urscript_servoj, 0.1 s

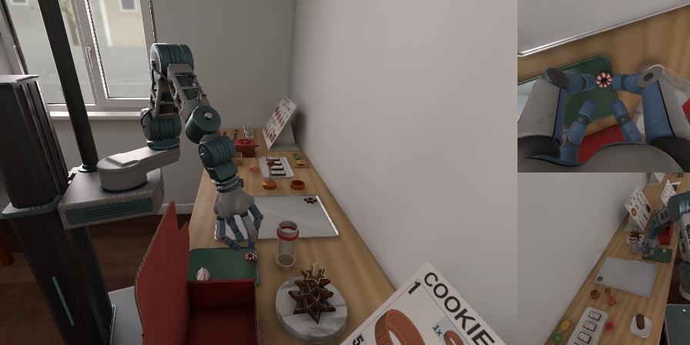R joints -34 107 32 108 -9 25 7, 371 -323 63, 21 -21 -96, 22 -94 25, 37, tips 0 -28 158, 28 0 158, 0 28 157, -28 0 157. Torso joints 573. Base. Camera 190 -887 540, 33 85 -42, 94 -35 2
servoj([-0.5915, 1.8746, 0.5585, 1.8851, -0.1553, 0.4300, 0.1187])
rq_move(196)
set_thumb([0.000, -0.028, 0.158])
set_index([0.028, 0.000, 0.158])
set_middle([0.000, 0.028, 0.157])
set_ring([-0.028, 0.000, 0.157])
set_torso([0.573])
set_base([0.000, 0.000, 0.0000])

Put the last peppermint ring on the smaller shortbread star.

servoj([-0.4928, 1.7096, 0.6373, 1.7405, -0.0666, 0.6352, 0.1449])
rq_move(197)
set_middle([0.000, 0.028, 0.158])
set_ring([-0.028, 0.000, 0.158])
set_base([0.000, 0.000, 0.0002])
